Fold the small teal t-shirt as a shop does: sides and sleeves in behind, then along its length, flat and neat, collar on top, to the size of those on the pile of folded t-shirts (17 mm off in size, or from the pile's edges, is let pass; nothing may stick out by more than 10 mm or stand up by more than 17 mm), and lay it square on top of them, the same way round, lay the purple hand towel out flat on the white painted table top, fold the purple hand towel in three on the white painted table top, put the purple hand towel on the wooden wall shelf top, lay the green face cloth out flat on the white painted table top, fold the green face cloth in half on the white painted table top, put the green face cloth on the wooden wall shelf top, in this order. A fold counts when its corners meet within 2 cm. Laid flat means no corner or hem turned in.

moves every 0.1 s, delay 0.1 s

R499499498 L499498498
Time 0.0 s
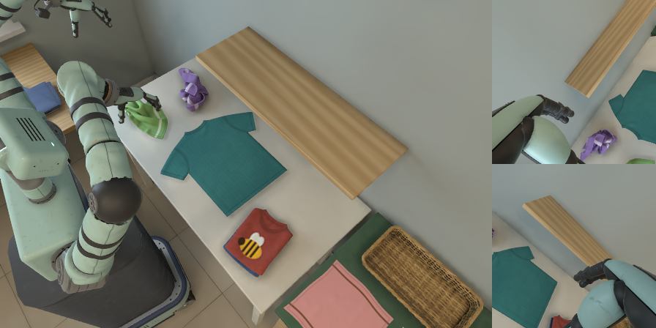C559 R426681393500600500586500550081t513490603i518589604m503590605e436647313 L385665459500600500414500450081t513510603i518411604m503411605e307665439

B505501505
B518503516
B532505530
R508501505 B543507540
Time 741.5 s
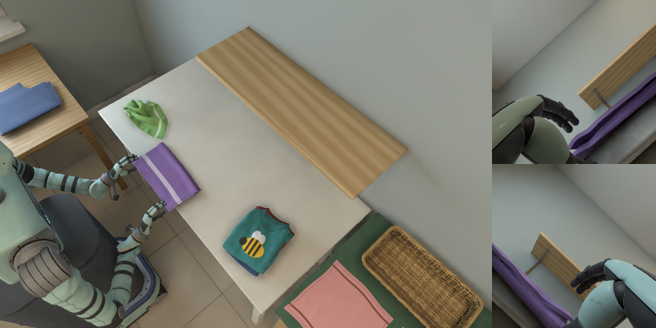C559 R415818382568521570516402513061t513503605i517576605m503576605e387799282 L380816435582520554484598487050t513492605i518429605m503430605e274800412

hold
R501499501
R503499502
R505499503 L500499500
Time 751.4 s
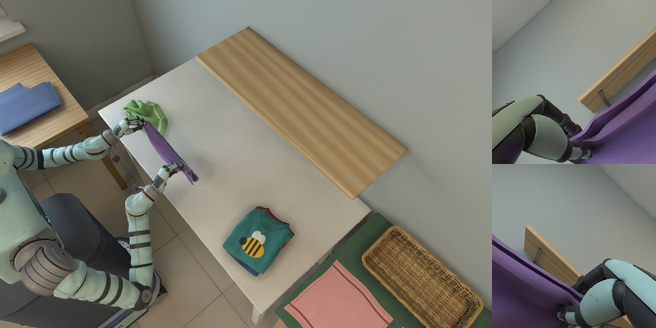C559 R438767401563540566530408526004t514528606i520545606m503545607e410791295 L398767450577540550469591475004t512473607i518457606m504456607e287796426

hold
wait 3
R499497499 L499496499
R499495499 L499494499
R499491499 L499492500
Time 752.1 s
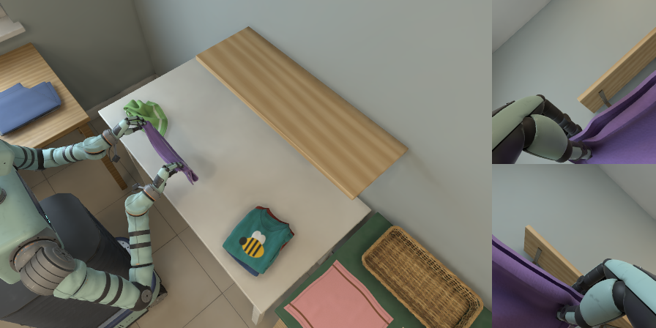C559 R438766401563540566531408526004t514528606i520545606m503545607e410791295 L398766450577540550469591474004t512473607i518457606m504456607e287796427

R499488499 L499489500
R499484500 L499484499e504495509
R499481500 L498481499e506494511
R499477499 L498477499e508494510
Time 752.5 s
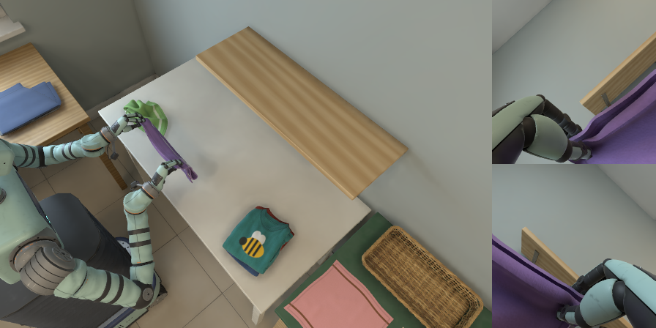C559 R438760401563540566531408526004t514528606i520545606m503545607e412790297 L398760450577540550469591475004t512473607i518457606m504456607e289794430

R499473498 L499474499e510494511
R499470498 L499469499501500499500e513492512
R499467498501500499500 L498466498e515491513
R498462499 L498463498e518489514
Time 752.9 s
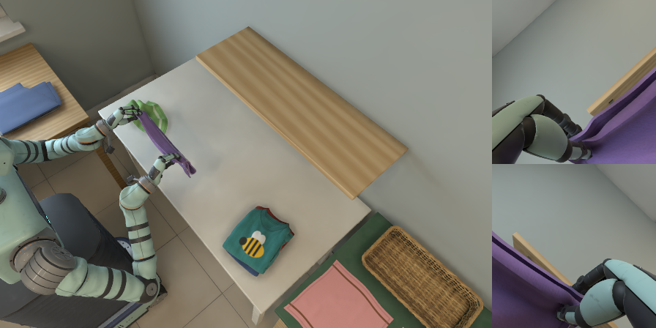C559 R437748401563539567530408526004t514528606i520545606m503545607e416787301 L397748449577539550469592475004t512473607i518457606m504456607e294791435

R498459499 L498460499e522487515
R498459498 L498458499501500499500e524485515
R499459498501501499500 L498458498e525484514
R499461498 L498461498e525484512
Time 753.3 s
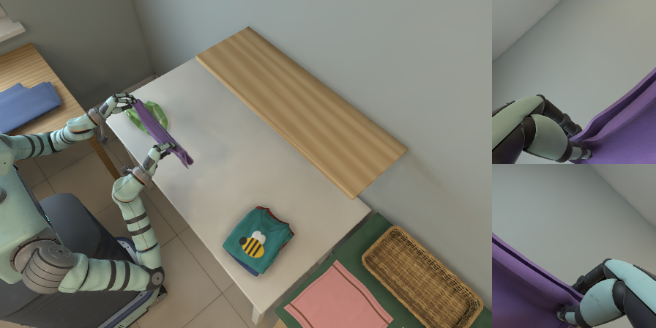C559 R437730401564539566530408525004t514528606i520545606m503545607e422781311 L397730449577539550470592476004t512473607i518457606m504456607e304784442

R498464498 L498464498500500499500e524484510
R498468498 L498468498e521485508
R499472499 L498471499
R499476499 L498476499501499499500
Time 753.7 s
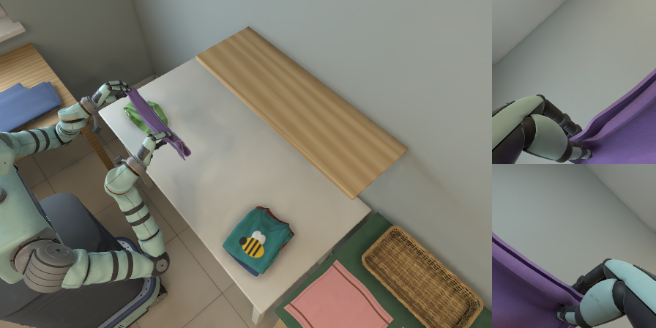C559 R437717400564538566530408524004t514528606i520545606m503545607e425775320 L397716449578538550470592476004t512473607i518457606m504456607e314778446

R499479498501500499500 L499480499
R499483498e506490507 L499483499
R499487499e505491506 L499486499
R499491499e502494504 L499490499
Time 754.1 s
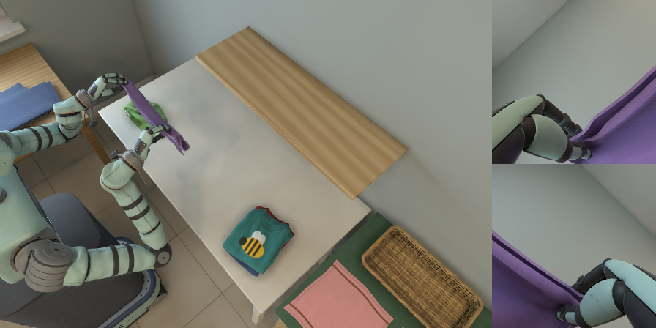C559 R437710400565537567529407524004t514528606i520545606m503545607e427771324 L397709449577537551471593476004t512473607i518457606m504456607e320774447

R498493499 L498494499
L498496499
hold
hold
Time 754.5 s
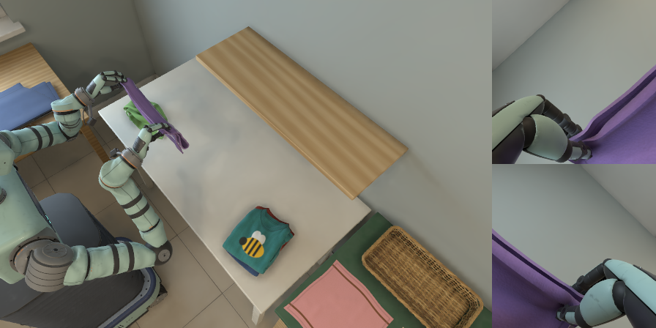C559 R437708400565537567529407524004t514528606i520545606m503545607e427770325 L396708449577537551471593476004t512473607i518457606m504456607e320773447

hold
hold
hold
R499498499 L499498498
R499494498e492503505 L499494498e503500494
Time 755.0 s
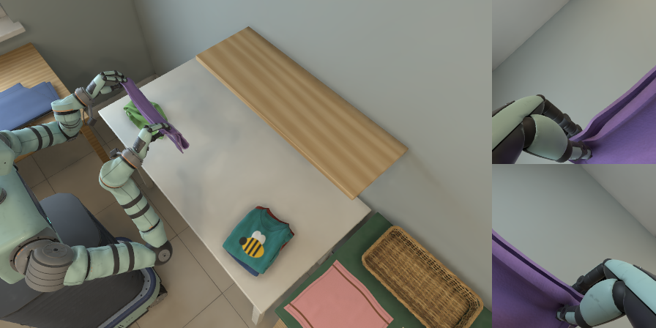C559 R437708400565537567529407524004t514528606i520545606m503545607e427770325 L397708449577537551471593476004t512473607i518457606m504456607e320773447

R498487498e482503510 L498487498e506499485
R497480498e476497510 L497481498e505494479
R497475497e475491509 L497476498e504488478
R498472498e476486510 L498471498500500499500e506483480
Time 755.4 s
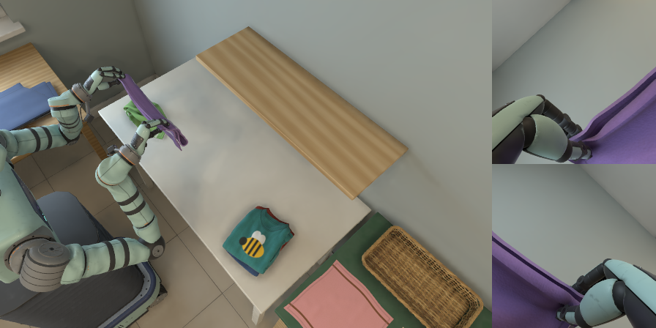C559 R436700400565537567529407524004t514528606i520545606m503545607e418769330 L396700449578537551471593476004t512473607i518457606m504456607e324770439

R499473499e480484509 L499472499e506481483
R500477500e484484505 L500477500e502483486
R500480500e486484502 L500480500e500483488
R500480499e487484501 L500480499e499483489
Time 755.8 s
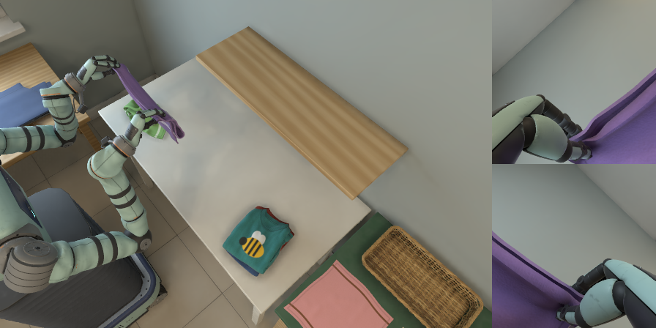C559 R436690400565537567529407524004t514528606i520545606m503545607e410761333 L396690449578537551472593476004t512473607i518457606m504456607e325761433

R499478499e487483503 L499479499e501482489
R499479499e487483503 L499479499e501482489
R500480499e487483502 L499480499e500482489
R500480499e486483502 L500480499e500482489
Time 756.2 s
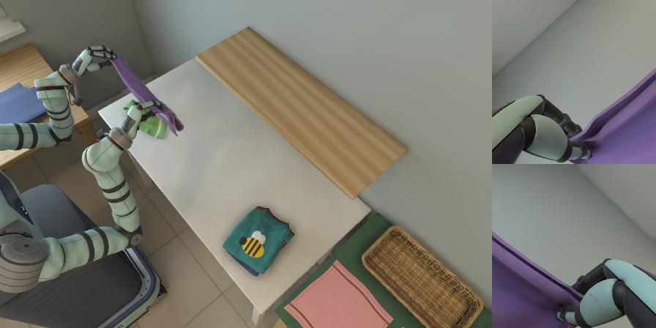C559 R436681400565537567529407524004t514528606i520545606m503545607e404753334 L396681449578537551472593476004t512473607i518457606m504456607e326753428

R500480500e485483504 L500480500500500501500e502482487
R500483500e483485503 L500483500e500484486
R500489500e483489501 L500489499e497489486
Re486496502 Le500496488
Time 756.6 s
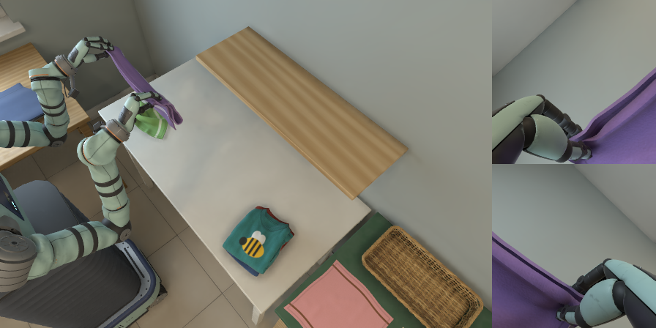C559 R437674400565537567529407524004t514528606i520545606m503545607e397747336 L397674449578537551471593476004t512473607i518457606m504456607e326747422

L499499500
hold
hold
hold
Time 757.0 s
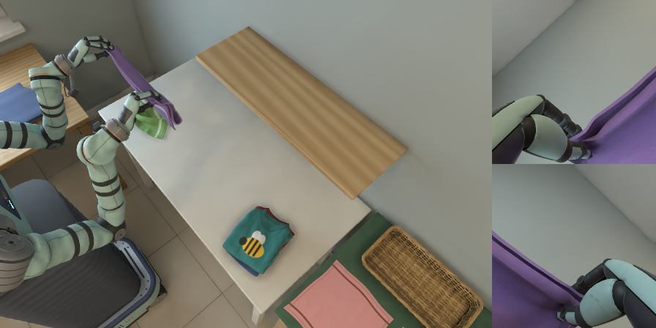C559 R437675400565537567529407524004t514528606i520545606m503545607e395747336 L397675449578538551471593476004t512473607i518457606m504456607e326747420

hold
hold
hold
hold
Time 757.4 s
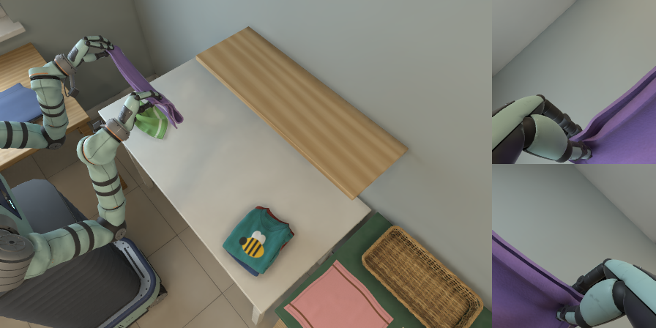C559 R437675400565537567529407524004t514528606i520545606m503545607e395747336 L396675449578537551471593476004t512473607i518457606m504456607e326747420

hold
hold
hold
hold
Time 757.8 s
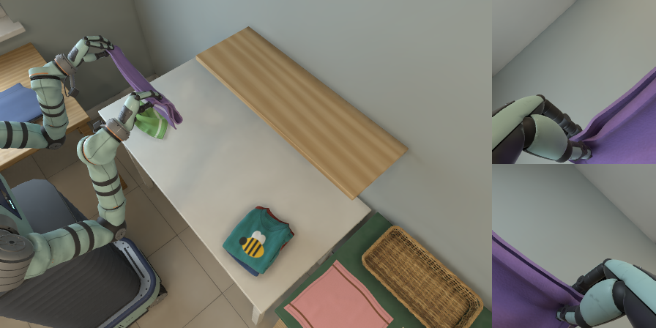C559 R437675400565537567529407524004t514528606i520545606m503545607e395747336 L397675449578537551471593476004t512473607i518457606m504456607e326747420

hold
hold
hold
hold
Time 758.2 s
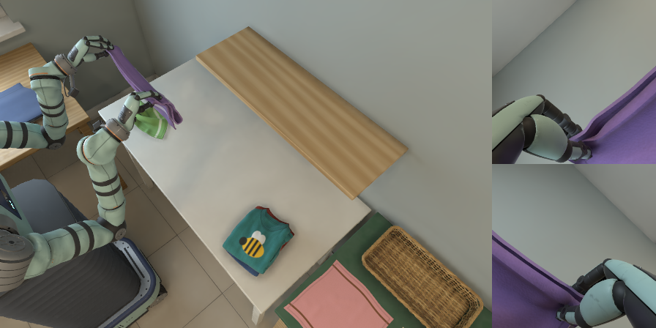C559 R437675400565537567529407524004t514528606i520545606m503545607e395747336 L397675449578537551471593476004t512473607i518457606m504456607e326747420

hold
hold
hold
hold
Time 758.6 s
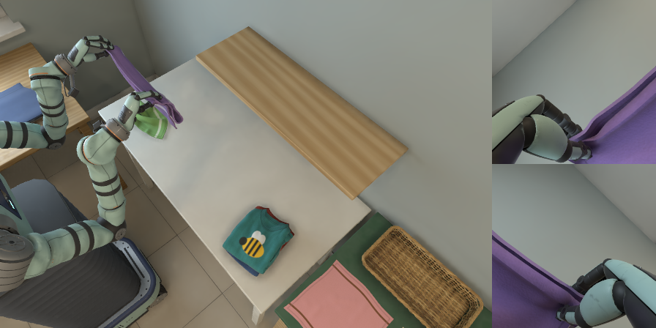C559 R437675400565537567529407524004t514528606i520545606m503545607e395747336 L397675449578537551471593476004t512473607i518457606m504456607e326747420

hold
hold
hold
hold
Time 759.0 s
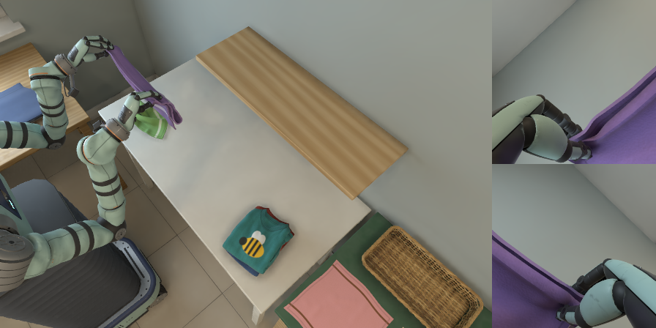C559 R437675400565537567529407524004t514528606i520545606m503545607e395747336 L397675449578537551471593476004t512473607i518457606m504456607e326747420

B502499500
B510497500
B522495500
B534492500
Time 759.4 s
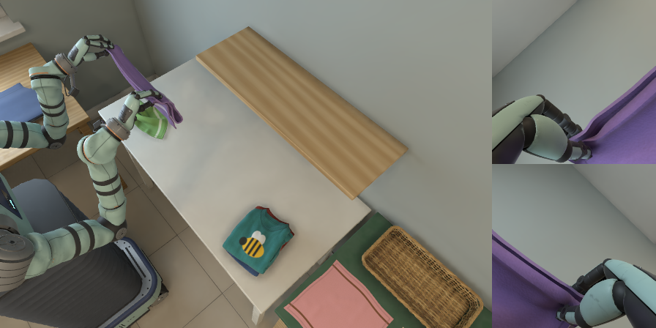C559 R439673401565536567528407523004t514528606i520545606m503545607e400747338 L399674450578537551472593476004t512473607i518457606m504456607e331747423

B543489500
B551488500
B556487500
B558485499
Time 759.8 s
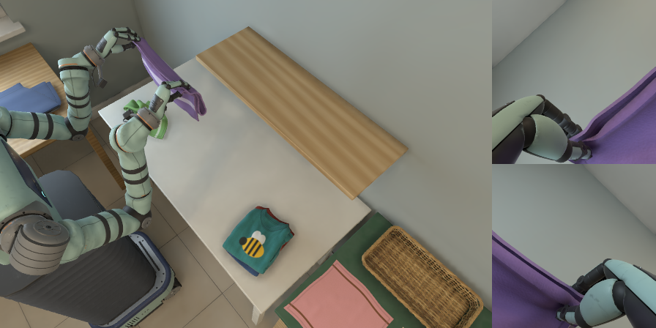C559 R462675413565537567529407524004t514528606i520545606m503545607e420747348 L421675461578538551471593476004t512473607i518457606m504456607e351747432

B558485499
B554487500
B548489500
B540490500
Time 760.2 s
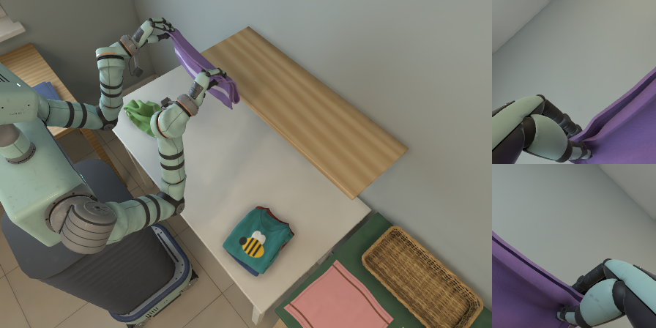C559 R484675423565537566529407524004t514528606i520545606m503545607e441747359 L444675472578538551471593476004t512473607i518457606m504456607e373747443

R495497498500500500500 B530492500
B518495500
hold
hold
